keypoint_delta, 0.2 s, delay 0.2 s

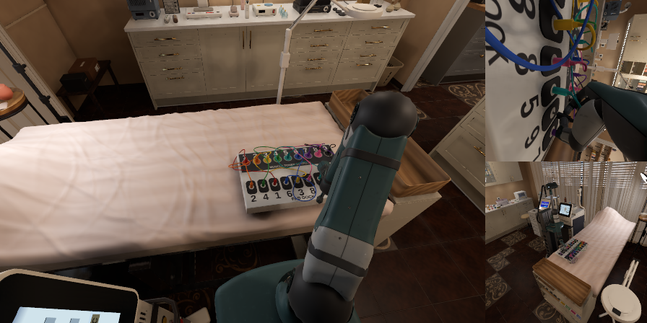R 390 722 561, 71 64 27, -35 0 93, 1, tips 17 34 107, 18 56 110, 7 45 62. Base. Head -12 49. Camera 798, 0 75 66, 100 0 0

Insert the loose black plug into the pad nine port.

R496501498499500507502500498t503522486i505479484m500499502 B500500500
